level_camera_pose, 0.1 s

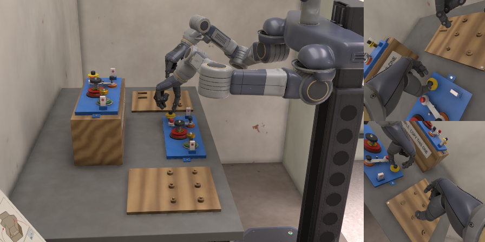R -12 579 1767, 0 100 0, -87 0 -50, 40, tips 15 9 124, 15 84 125, 7 44 74, -10 40 66, -21 39 60. L -40 634 1592, 0 100 0, 90 0 -43, 28, tips 15 -25 124, 24 -69 126, 6 -69 126, -10 -41 65, -21 -40 59. Base. Camera 693, 1 40 92, 100 -2 0
R497645692500600500413500450040t500500500i500500500m500500500r500500500l500500500 L490659648500600500590500457028t500500500i500500500m500500500r500500500l500500500 B500500500

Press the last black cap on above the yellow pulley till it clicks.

R497645692500600500413500450039m500500499 L487659649l500501501
